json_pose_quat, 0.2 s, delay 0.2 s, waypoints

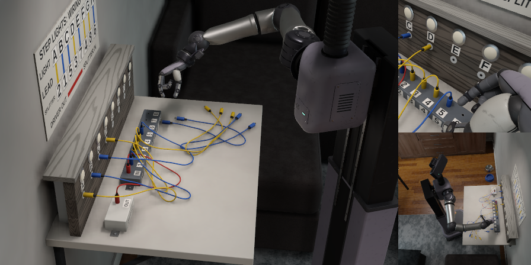R 391 -422 159, 14 54 -83, 97 -22 2, 15, tips 12 20 105, 13 59 106, 5 36 62, -8 34 55. Base. Camera 782 1289 1213, -23 -79 -57, -96 27 2
{"arm": {"position": [0.391, -0.422, 0.159], "rotation": [0.173, -0.747, -0.598, -0.235], "gripper": 0.015, "thumb": [0.012, 0.020, 0.105], "index": [0.013, 0.059, 0.106], "middle": [0.005, 0.036, 0.062], "ring": [-0.008, 0.034, 0.055]}, "base": [0.000, 0.000, 0.000]}

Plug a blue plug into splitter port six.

{"arm": {"position": [0.386, -0.446, 0.156], "rotation": [0.118, -0.655, -0.736, -0.124], "thumb": [0.012, 0.019, 0.104], "index": [0.013, 0.058, 0.106], "ring": [-0.008, 0.033, 0.055]}, "base": [0.000, 0.000, 0.001]}
